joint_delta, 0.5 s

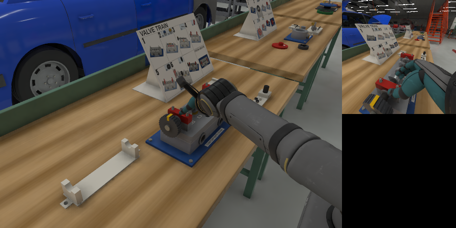R joints -84 64 -96 112 38 36 88, 543 3 1001, 66 1 -75, 3 -100 1, 38, tips 13 14 104, 18 64 106, 4 64 105. Torso joints 505. Base. Camera 228 527 1388, 48 -68 -56, -80 -59 3

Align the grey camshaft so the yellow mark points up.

R492252508540448352206501t500499500i500500500m500500500 B500500500
